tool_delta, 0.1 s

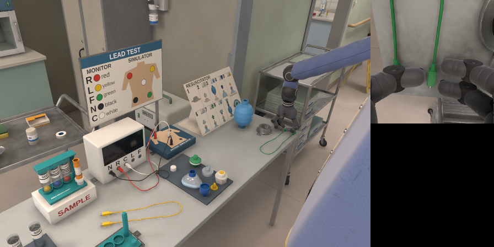R 589 848 1412, 15 97 16, -76 1 66, 16, tips 0 -20 158, 15 19 160, -15 19 160. Base. Camera 862, 1 50 86, 100 -2 0

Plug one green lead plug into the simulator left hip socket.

R500499506499500500501t500500500i500500500m500501500 B500500500
